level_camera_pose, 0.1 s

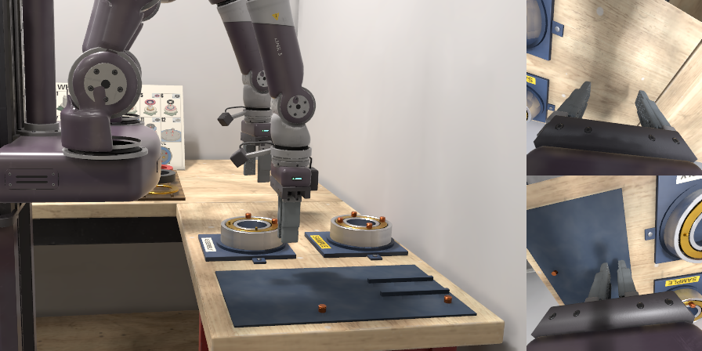R 54 308 1059, 1 100 2, -19 -2 98, 17. L -6 283 1466, 1 100 0, -38 1 93, 81. Base. Camera 390, 1 19 98, 100 -4 0
R513577515501600502481498598017 L498571616501600500462501593081 B500500500

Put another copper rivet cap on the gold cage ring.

R517577502501600501481500598020
